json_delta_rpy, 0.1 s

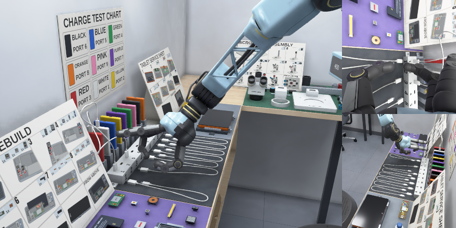R 767 188 83, 61 31 -72, 79 -24 56, 21, tips 0 -23 158, 30 122 159, 0 21 160, -30 125 157. Base. Camera 640 1054 574, 7 -93 -36, -100 -8 1

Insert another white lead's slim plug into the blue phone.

{"arm": {"position": {"x": 0.5, "y": -0.1, "z": -1.3}, "rotation": {"roll": -1.9, "pitch": 0.8, "yaw": 3.7}}}
